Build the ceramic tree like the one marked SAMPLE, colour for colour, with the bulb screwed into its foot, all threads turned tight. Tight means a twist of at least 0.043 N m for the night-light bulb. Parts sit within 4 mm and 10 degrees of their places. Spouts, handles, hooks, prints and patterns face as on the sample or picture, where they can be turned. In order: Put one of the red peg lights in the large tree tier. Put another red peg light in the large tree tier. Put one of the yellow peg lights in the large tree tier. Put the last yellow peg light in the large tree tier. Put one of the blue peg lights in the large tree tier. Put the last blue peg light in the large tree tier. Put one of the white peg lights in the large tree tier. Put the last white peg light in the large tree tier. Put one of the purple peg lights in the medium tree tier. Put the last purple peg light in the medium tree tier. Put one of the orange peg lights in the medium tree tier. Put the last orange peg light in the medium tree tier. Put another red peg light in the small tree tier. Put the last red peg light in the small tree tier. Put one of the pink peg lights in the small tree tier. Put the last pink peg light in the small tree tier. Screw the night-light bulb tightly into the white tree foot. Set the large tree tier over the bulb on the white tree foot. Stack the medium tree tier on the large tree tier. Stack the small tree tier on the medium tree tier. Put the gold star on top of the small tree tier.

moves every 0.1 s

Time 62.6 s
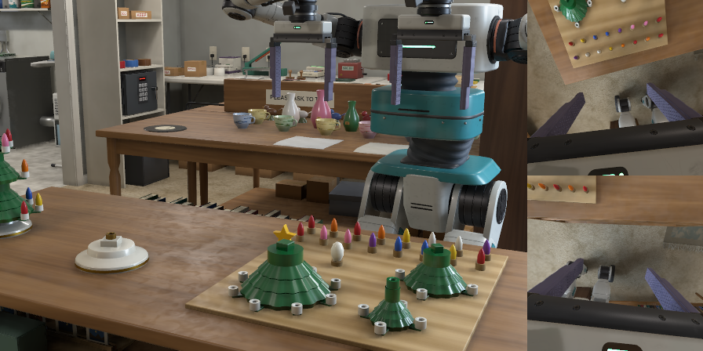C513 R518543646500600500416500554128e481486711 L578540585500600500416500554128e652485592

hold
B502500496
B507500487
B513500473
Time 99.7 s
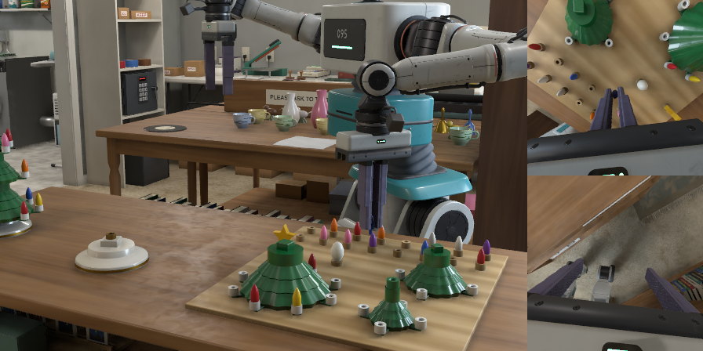C513 R467543683500600500462500593128e474486758 L542590545500600501409501459012e619513549

L452493479499487500500
L452494479499486501500e451487489
L452496479499486501500e450487492
L452498478499487501500e451487496
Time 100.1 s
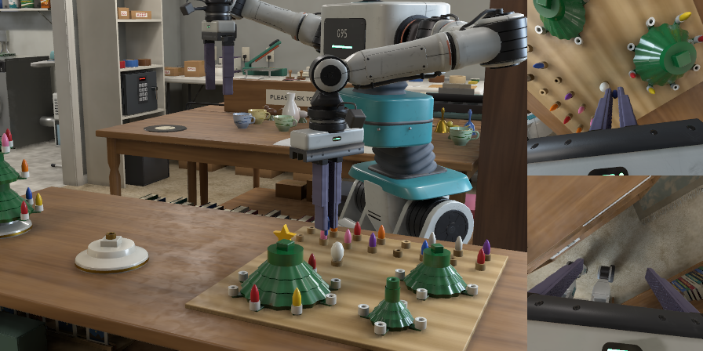C513 R467543683500600500462500593128e474486758 L521588536501600500419501441012e597507543

L452500478500487501500e448493499
L452500478500487501500e449496503
L452503479499487501500
L452506478498487501500
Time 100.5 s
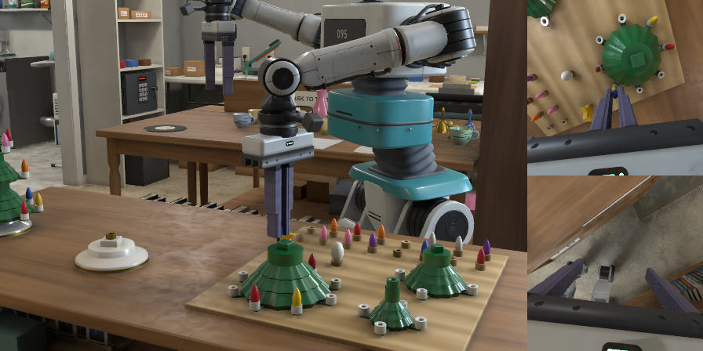C513 R467543683500600500462500593128e474487758 L500588527500600501433501426012e573505545

L455511479499487500500
L468515485499490500500
L481516491499495501500
L492510495499498501500
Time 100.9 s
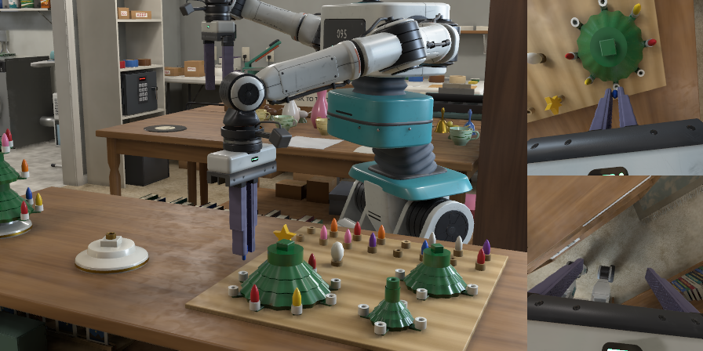C513 R467543683500600500462500593128e474486758 L487594521500600500442500418012e554510551

hold
hold
hold
hold
hold
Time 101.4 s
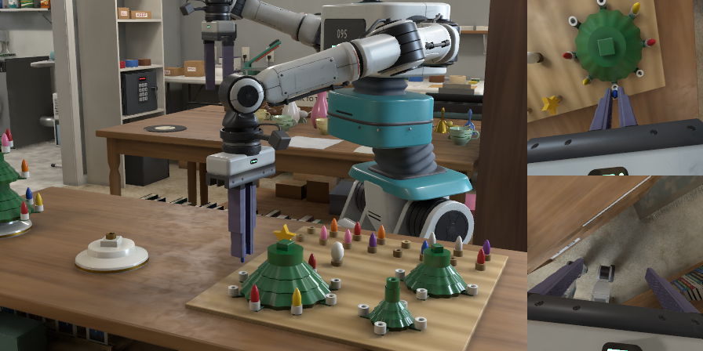C513 R467543683500600500462500593128e474486758 L487595521500600500443500418012e554510551

L501508499
L501515498
L501517499
L500514500
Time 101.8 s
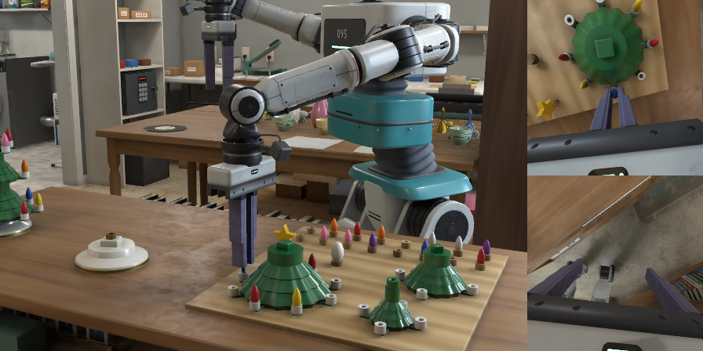C513 R467543683500600500462500593128e474487758 L487600520500600500443500418012e553513552

L500509500
L500505500500500500516
L500502500
hold
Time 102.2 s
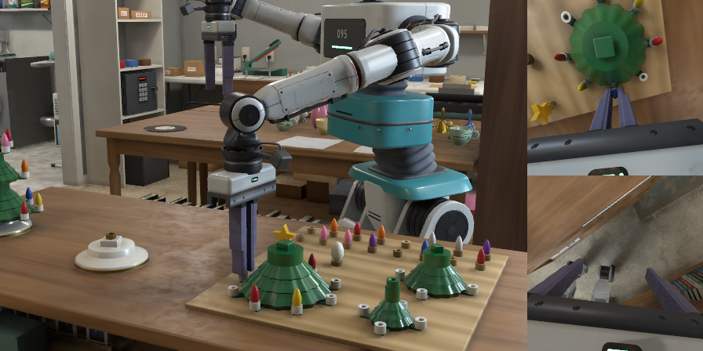C513 R467543683500600500462500593128e474486758 L487602521500600500443500418012e552514552

hold
hold
hold
L500498500
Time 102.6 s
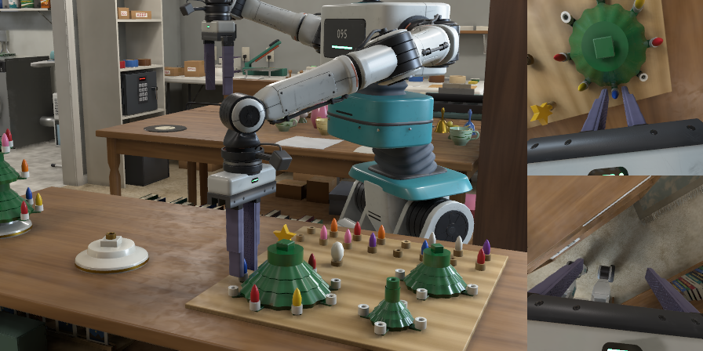C513 R467543683500600500462500593128e474487758 L487602521500600500443500418028e552514552

L500490500
L501481500
L509474503
L519472506
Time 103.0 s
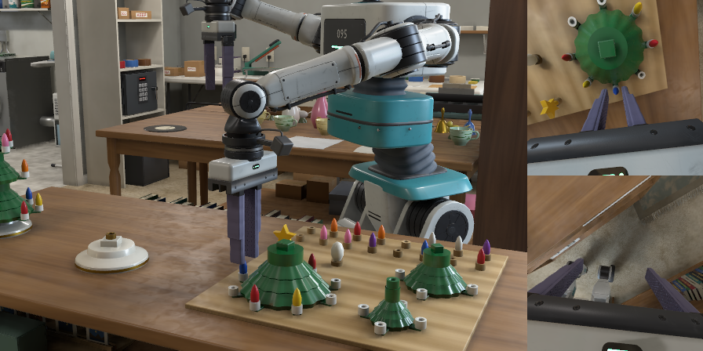C513 R467543683500600500462500593128e474486758 L489595521500600500443500418028e556510550

L533478510
L543486513
L548493515e555491489
L549497516
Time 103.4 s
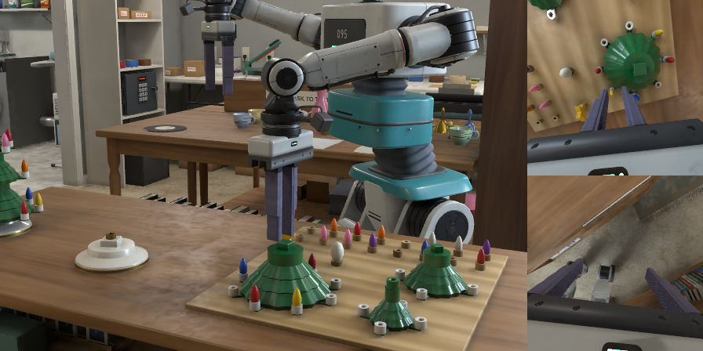C513 R467543683500600500462500593128e474487758 L506588526499600499443499418028e578505544

L549500516
L549502515
L549503515
L548503515
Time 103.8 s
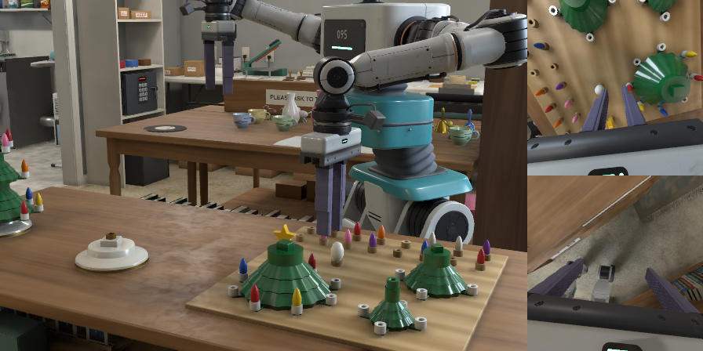C513 R467543683500600500462500593128e474487758 L527588533499600499443499418028e601508544

L548504515
L548505515
L549507515
L548507515
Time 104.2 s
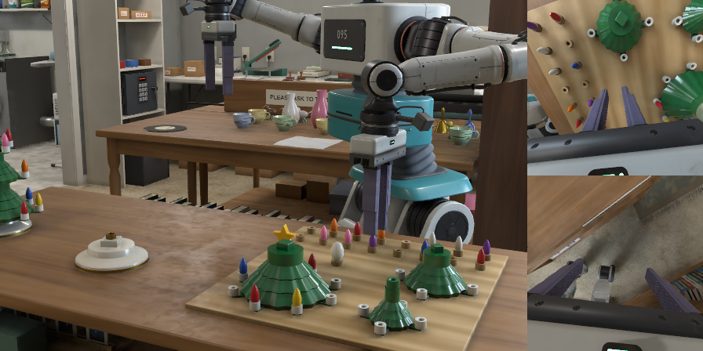C513 R467543683500600500462500593128e474487758 L548590539499600499443499418028e622514551

L548508515e543514527
L545508514e541515530
L536508512e531511526
L524507508e519507518
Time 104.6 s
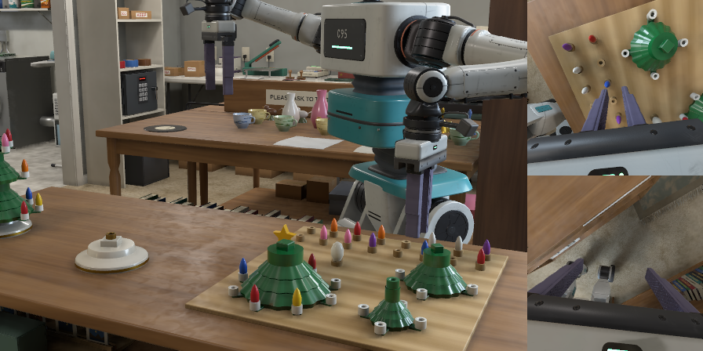C513 R467543683500600500462500593128e474487758 L567594545499600500443499418028e640520563

L512504503e510501509
Le503499502
L500500500
hold
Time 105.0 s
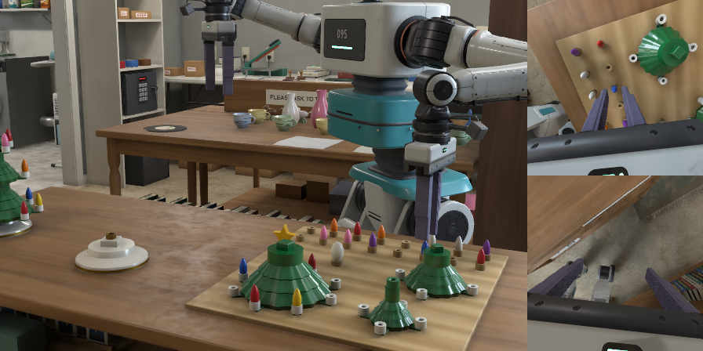C513 R467543683500600500462500593128e474487758 L570595546500600500443500418028e642521565

L500501500
L500507501
L500514501
L500517501
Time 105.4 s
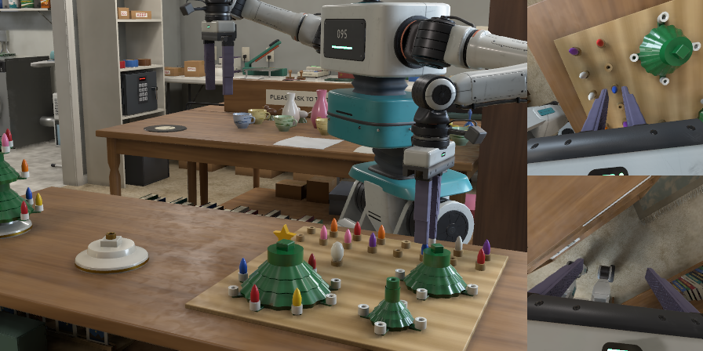C513 R467543683500600500462500593128e474487758 L570598546500600500443500418028e642520565

L500516501
L499510500
L499505500
L500502500
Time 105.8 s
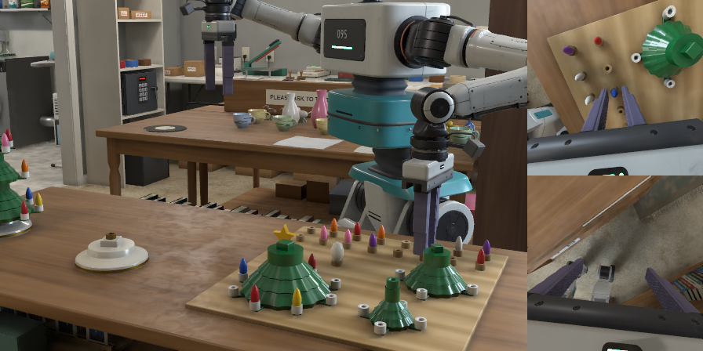C513 R467543683500600500462500593128e474487758 L570603546500600500443500418028e641519564

hold
L501500500500500500481
hold
L500500500
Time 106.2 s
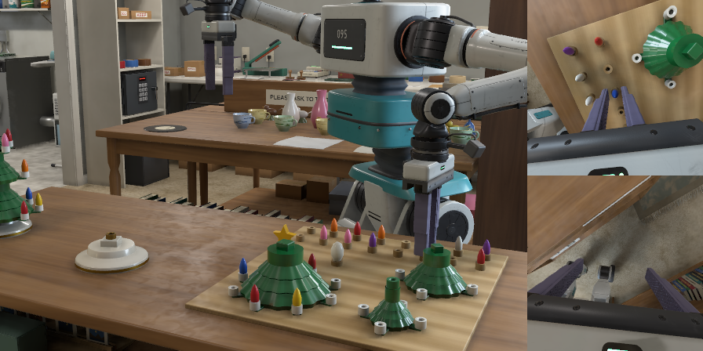C513 R467543683500600500462500593128e474487758 L570603546500600500443500418015e641519564

hold
hold
hold
L500498500500500500496
L500490500e502505503
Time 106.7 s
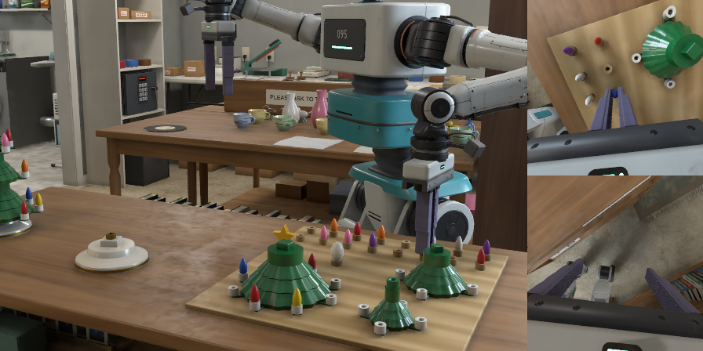C513 R467543683500600500462500593128e474487758 L570602546500600500443500418012e641519564

L499481499
L492479492
L483482483
L473488472
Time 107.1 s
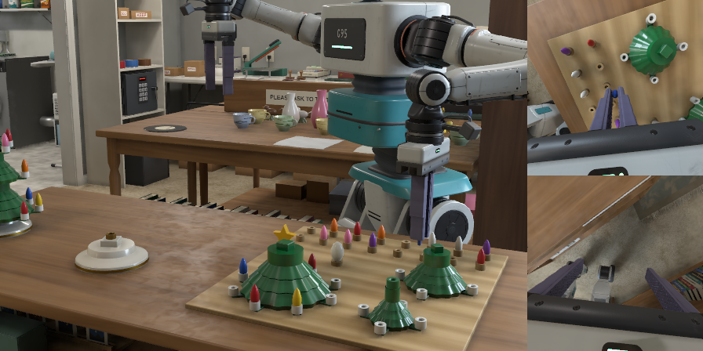C513 R467543683500600500462500593128e474486758 L565594541500600500443500418012e639520562

L467494465
L463497462
L463498461
L463499461
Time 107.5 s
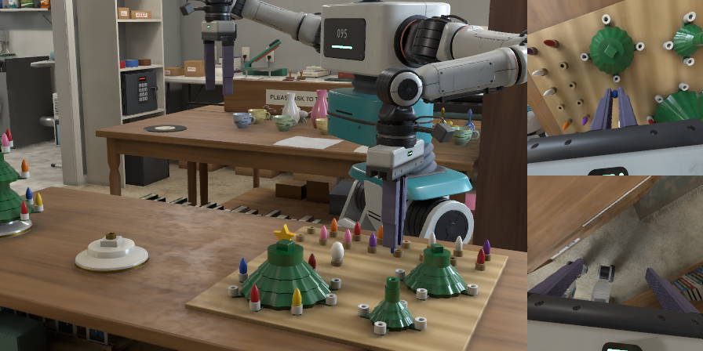C513 R467543683500600500462500593128e474486758 L549592525501600501443501418012e621513550

L463500461
L464501462
L464502462e450488491
L464503461
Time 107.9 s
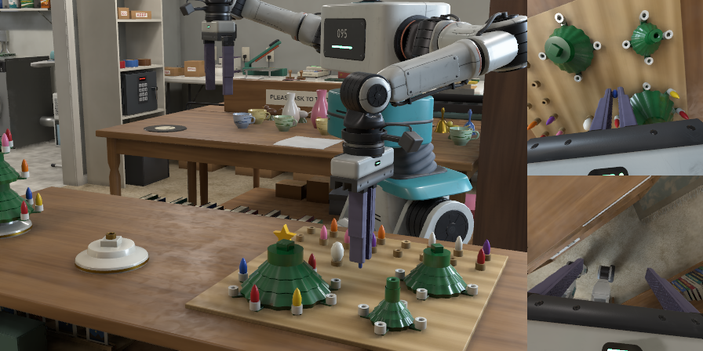C513 R467543683500600500462500593128e474486758 L533593508500600501443501418012e599508544

L465502461
L472504470
L481505479
L491503489
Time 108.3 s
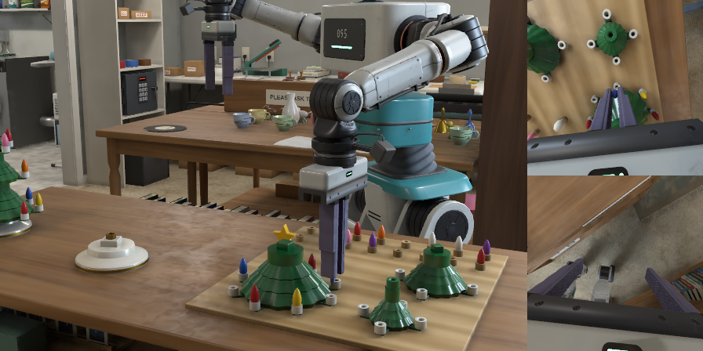C513 R467543683500600500462500593128e474486758 L522594497500600500443501418012e578508544

L498501496
hold
hold
hold
hold
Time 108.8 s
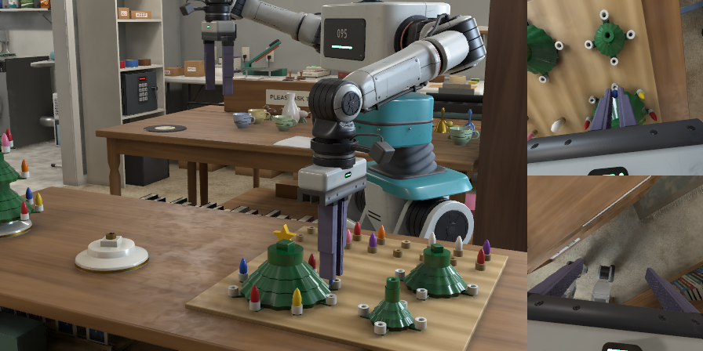C513 R467543683500600500462500593128e474486758 L522594496500600500443500418012e577509544

L501508500
L501515500
L501517500
L500514500
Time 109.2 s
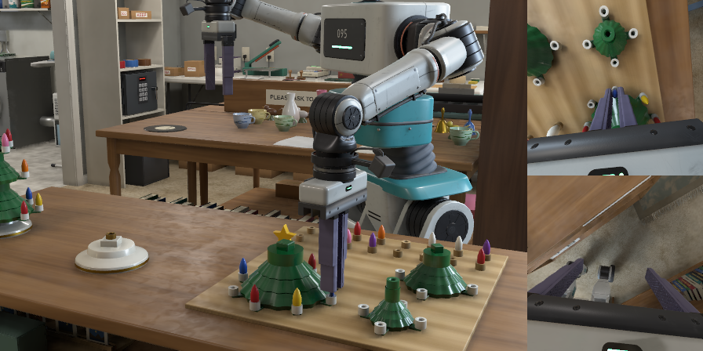C513 R467543683500600500462500593128e474486758 L522600496500600500443500418012e576511544

L500509500
L500505500500500500516
L500502500
hold
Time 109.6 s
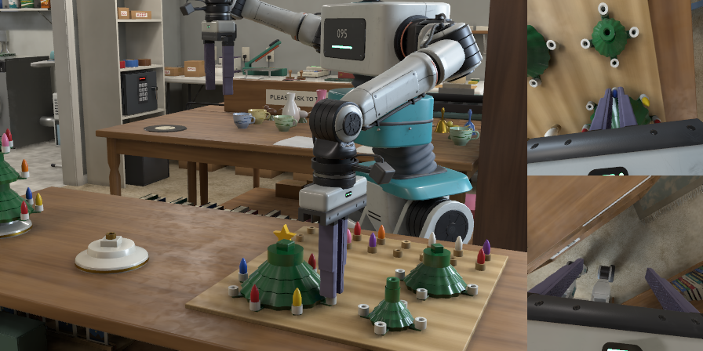C513 R467543684500600500462500593128e474486758 L522602496500600500443500418012e576512544

hold
hold
hold
L500498500
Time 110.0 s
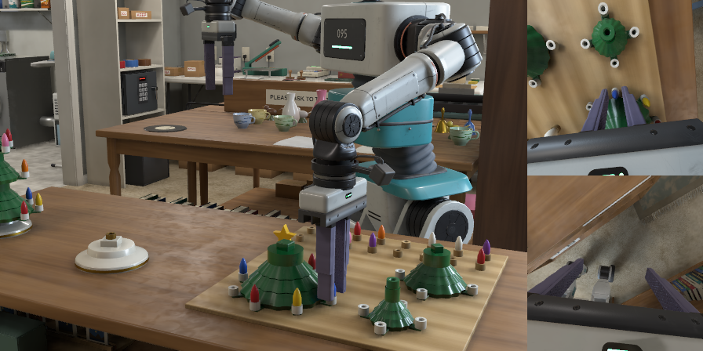C513 R467543683500600500462500593128e474486758 L522602496500600500443500418028e576512544

L500488500
L502477502
L510471510
L522472518500499500500
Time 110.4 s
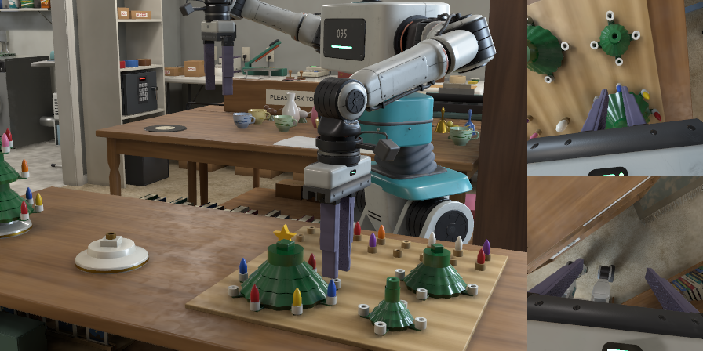C513 R467543683500600500462500593128e474486758 L525592499500600500443500418028e581508543

L533480527
L539489534500498500500
L542495537
L543499537501498499500
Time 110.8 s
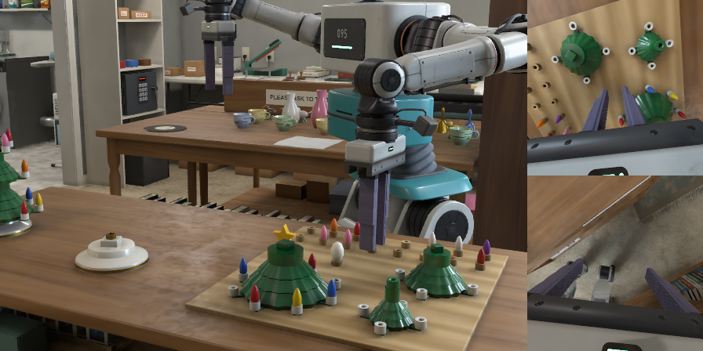C513 R467543683500600500462500593128e474486758 L542588514499600499445498417028e607509545

L543502537
L542503538501499500500e548521522
L543504538501498500500e547522526
L543506538e544521530
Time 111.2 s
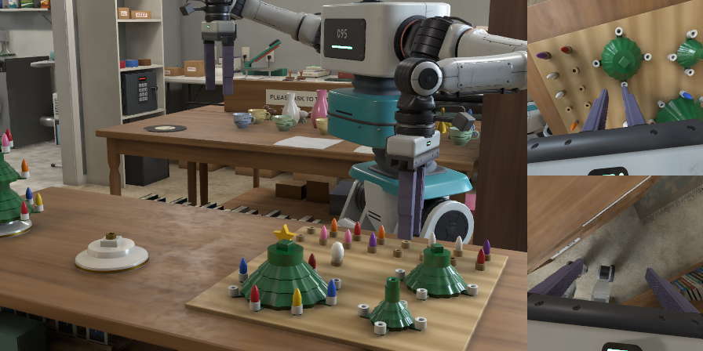C513 R467543683500600500462500593128e474486758 L560589530499600498447498415028e629518555

L544507537502498499500e540519533
L543507536e538517537
L543508536501499499500e537511541
L541509536501499499500e535507544
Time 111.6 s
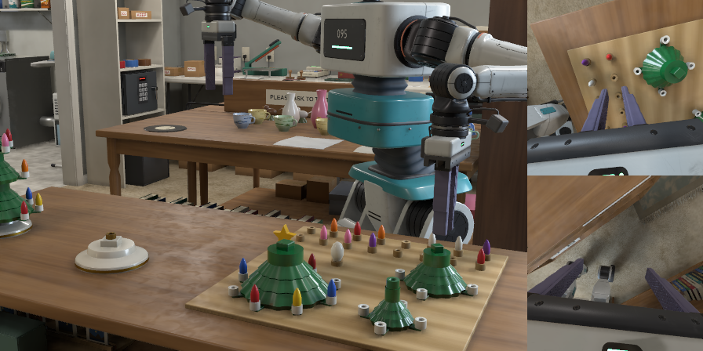C513 R467543683500600500462500593128e474486758 L579592545499600499449499414028e647525571

L533508529501498499500e526505538
L523507520
L511505510
hold
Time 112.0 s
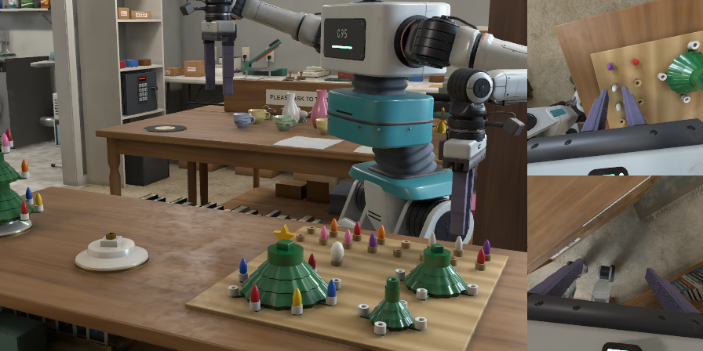C513 R467543683500600500462500593128e474486758 L587595553500600500450500413028e656526584

hold
L500500500500500500500
hold
hold
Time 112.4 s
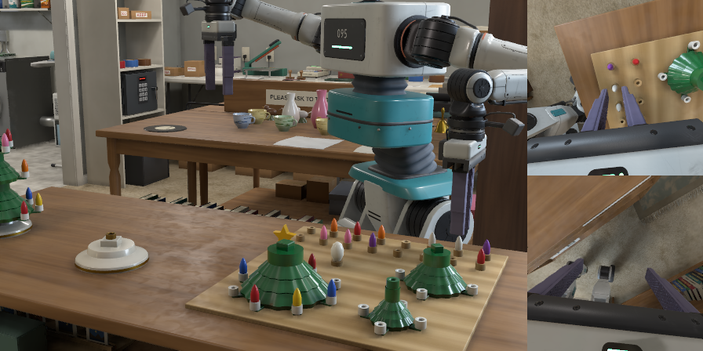C513 R467543683500600500462500593128e474486758 L587595553500600500450500413028e656526584

L501507500
L501515500
L500518500
L500516500e499504500
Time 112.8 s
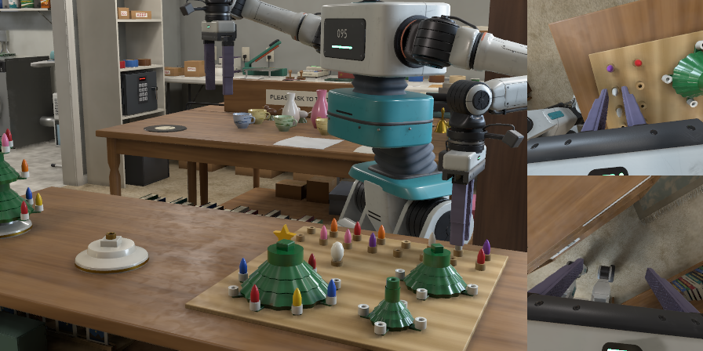C513 R467543683500600500462500593128e474486758 L588601553500600500450500413028e656526584

L500511500
L499505499
hold
L500500500
L500500501500500500481
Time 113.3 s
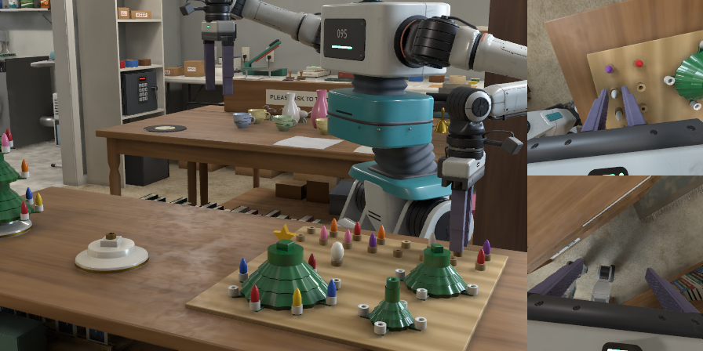C513 R467543683500600500462500593128e474486758 L587603553500600500450500413028e655527584

hold
hold
hold
L501498500
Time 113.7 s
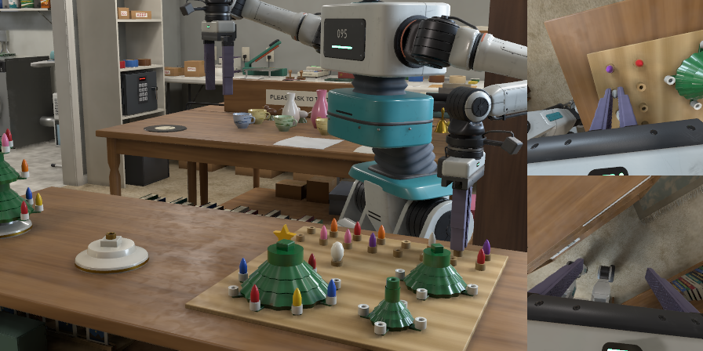C513 R467543683500600500462500593128e474486758 L587603553500600500450500413012e655527584

L501489500
L498480499500499500496
L488479492500496500500e492500486
L476483484500493500500e481502471
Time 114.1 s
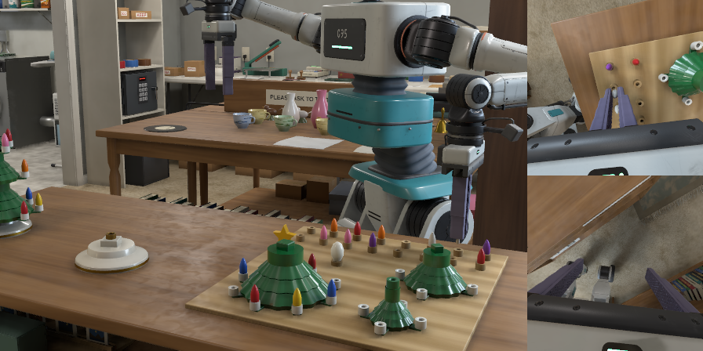C513 R467543684500600500462500593128e474486758 L585596552500600500452500412012e654526582

L465489476500489500500e471498459
L457494471500486500500e464493454
L453497469500485500500e460489455
L453498469499485500500e456484459
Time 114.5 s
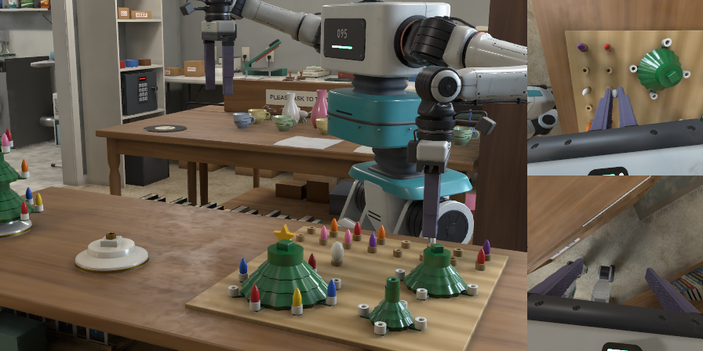C513 R467543683500600500462500593128e474486758 L568593540501600501470501405012e639523563

L453499469499485501500e456480465
L453500469499485501500e454478470
L454501469499485501500
L454501469499485501500
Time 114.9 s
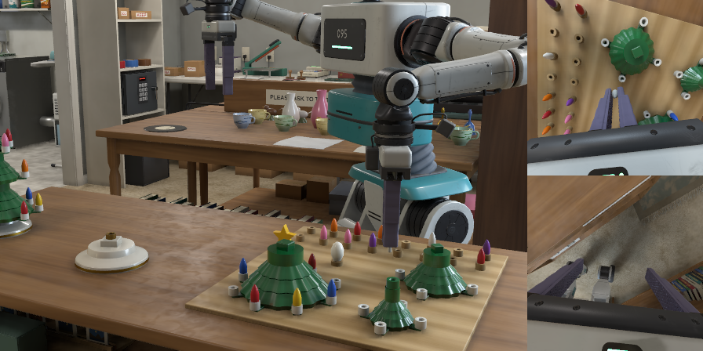C513 R467543683500600500462500593128e474486758 L548593526501600500493500400012e618513549

L454503470499485501500
L455504470499486501500
L463505476500489501500
L474505483500492501500
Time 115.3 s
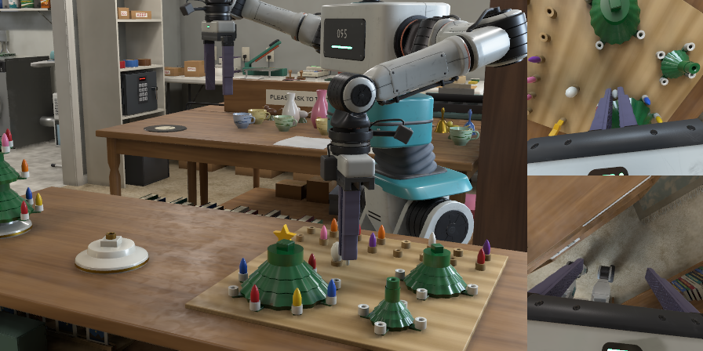C513 R467543683500600500462500593128e474486758 L529594514500600501514501401012e595506543

L487503491499496501500
hold
hold
L501500500500500500500
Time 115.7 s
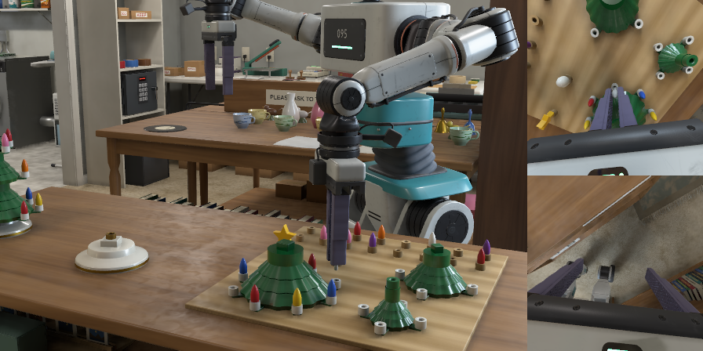C513 R467543683500600500462500593128e474486758 L525595512499600500517500402012e591505543

hold
hold
L501508501
L501515501
L500516500
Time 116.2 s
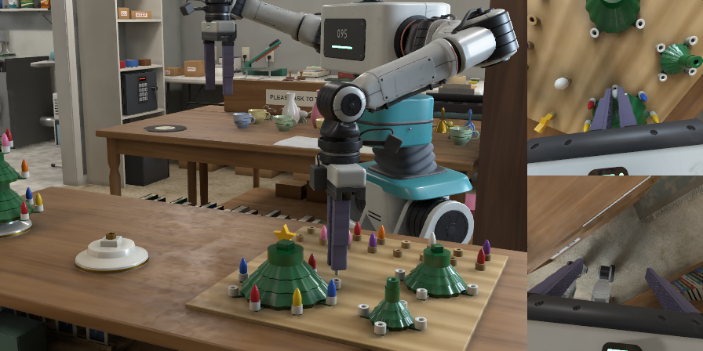C513 R467543683500600500462500593128e474486758 L526598512500600500517500402012e590506543

L500514500
L500510500
L500505500500500500516
hold
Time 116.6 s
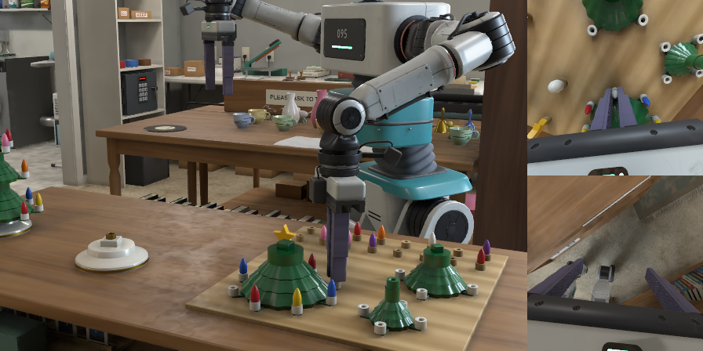C513 R467543683500600500462500593128e474486758 L526602512500600500517500402012e589507543

hold
hold
L500501500
hold
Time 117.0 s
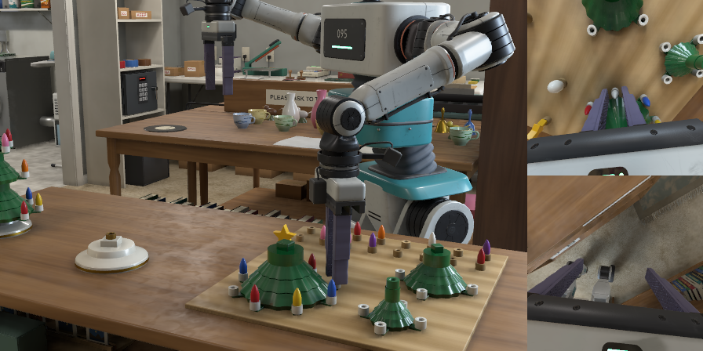C513 R467543683500600500462500593128e474486758 L526602512500600500517500402028e589507543

L500498500
L500489500
L501479501
L509472508500500501500
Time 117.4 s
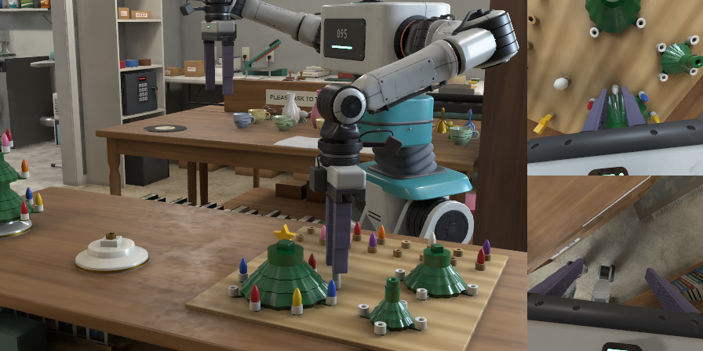C513 R467543683500600500462500593128e474486758 L526596513500600500517500401028e591506543

L520472517500500502500
L529479526499500504500
L535488533499500505500
L539494536500500506500
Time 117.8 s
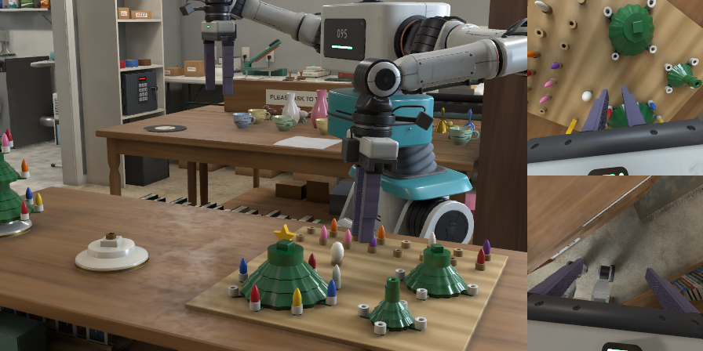C513 R467543683500600500462500593128e474486758 L539588525493600498517499401028e612511547

L540498536500500506500
L540501536500500505500
L539503536500500505500e550525538
L539504536500500505500e548526545
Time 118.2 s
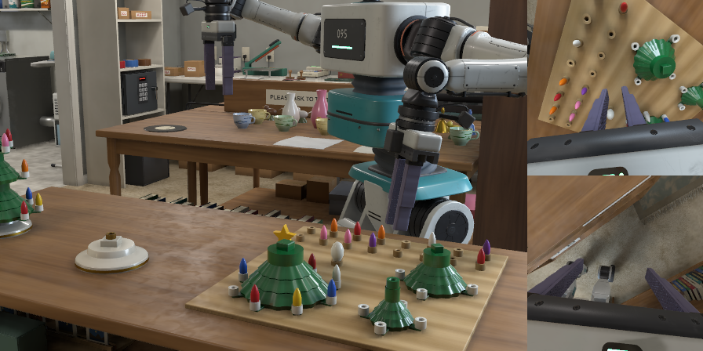C513 R467543683500600500462500593128e474486758 L556588540483599497517499402028e637522561

L539506536500500505500e545523552
L539509536500500505500e542516559
L537511534500500505500e538503561
L529512527500500503500e528491548
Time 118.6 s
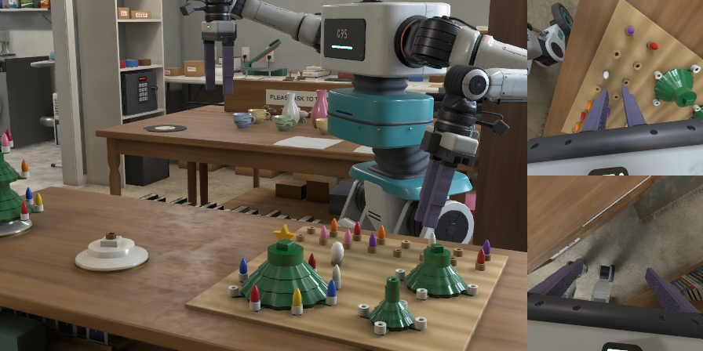C513 R467543683500600500462500593128e474486758 L573592555476597495518500402028e656529586

L519511517500500502500e517485531
L509508508e508489514
L503503503e502495503
Le500498499
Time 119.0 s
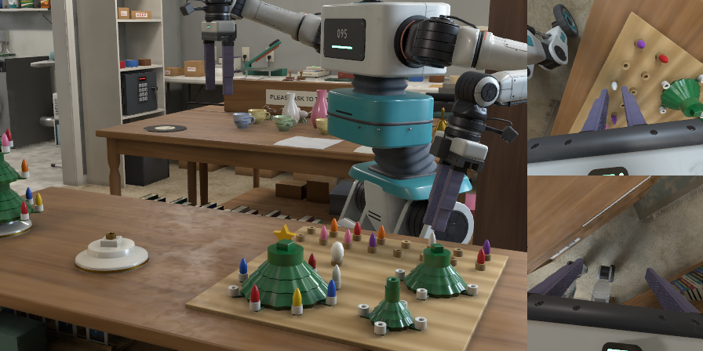C513 R467543683500600500462500593128e474486758 L576595559474597495517500402028e661525595

hold
L500501499
L500508500e501493497
L500514501e500485493
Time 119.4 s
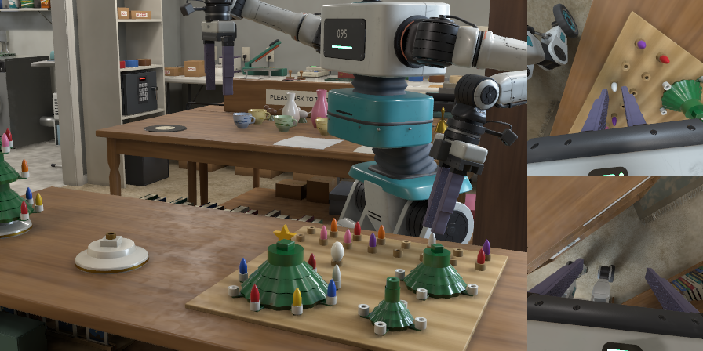C513 R467544683500600500462500593128e474486758 L576597559475597496517500402028e661523594

L500517501e499482490
L500516500e498485490
L500511500e499489493
L500505500e498491494
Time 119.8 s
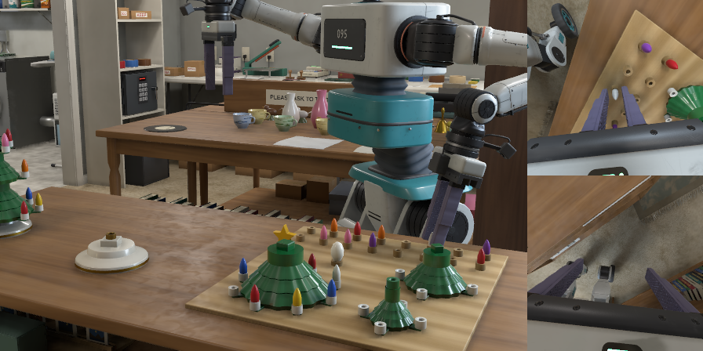C513 R467543683500600500462500593128e474487758 L576603559475597496517500402028e660517590

hold
hold
hold
L500500500500500500481
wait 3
